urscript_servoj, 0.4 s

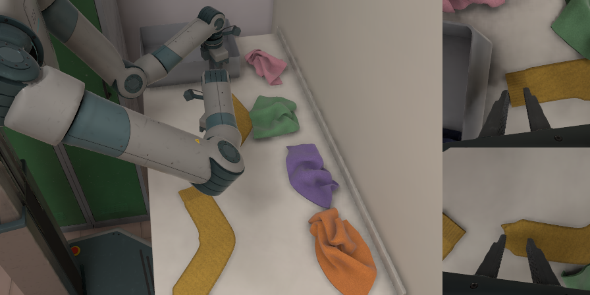R joints 52 12 -85 89 52 -86 122, 510 24 45, 0 -1 -100, 70 71 -1, 41. L joints 25 -6 23 87 -14 -104 -14, 605 338 49, 6 1 -100, 16 -99 0, 30. Torso joints 937. Base. Camera 258 -855 1029, 20 65 -73, 95 -30 -1
servoj([0.9017, 0.2052, -1.4883, 1.5562, 0.9149, -1.5057, 2.1255]) # right
rq_move(173) # right
servoj([0.4406, -0.0994, 0.4013, 1.5114, -0.2502, -1.8194, -0.2471]) # left
rq_move(196) # left
set_torso([0.937])
set_base([0.000, 0.000, 0.0000])

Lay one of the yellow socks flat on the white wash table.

servoj([0.8991, 0.2055, -1.4890, 1.5530, 0.9101, -1.5001, 2.1243]) # right
servoj([0.4420, -0.0976, 0.4020, 1.5011, -0.2486, -1.8163, -0.2476]) # left
set_base([0.000, 0.000, -0.0001])
